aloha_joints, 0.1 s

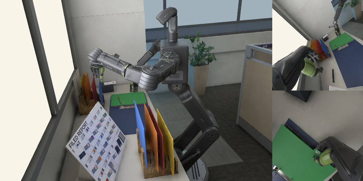R joints 72 77 -113 95 107 -36 78, 378 -349 37, -4 83 -56, 31 -52 -79, 14, tips 15 32 124, 21 62 125, 4 60 125, -12 60 121, -27 60 110. L joints 96 75 -78 100 130 -69 -46, 441 273 392, 9 -23 -97, -34 91 -25, 29, tips 15 -25 124, 21 -69 125, 4 -69 125, -12 -70 122, -27 -72 109. Torso joints 445. Base. Camera 66 1393 775, 14 -91 -38, -99 -13 -7
[1.677, 1.309, -1.365, 1.737, 2.273, -1.210, -0.796, 0.31, 0.015, -0.025, 0.124, 0.021, -0.069, 0.125, 0.004, -0.069, 0.125, -0.012, -0.070, 0.122, -0.027, -0.072, 0.109, 1.248, 1.340, -1.965, 1.650, 1.870, -0.633, 1.363, 0.15, 0.015, 0.032, 0.124, 0.021, 0.062, 0.125, 0.004, 0.060, 0.125, -0.012, 0.060, 0.121, -0.027, 0.060, 0.110, 0.445, 0.000, 0.000, 0.000]

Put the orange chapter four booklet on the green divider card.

[1.677, 1.310, -1.364, 1.738, 2.273, -1.210, -0.796, 0.30, 0.015, -0.025, 0.124, 0.021, -0.068, 0.126, 0.004, -0.069, 0.125, -0.012, -0.070, 0.122, -0.027, -0.071, 0.109, 1.271, 1.399, -1.942, 1.635, 1.854, -0.696, 1.330, 0.13, 0.015, 0.034, 0.124, 0.021, 0.060, 0.126, 0.004, 0.060, 0.125, -0.012, 0.061, 0.121, -0.027, 0.062, 0.110, 0.445, 0.000, 0.000, -0.001]
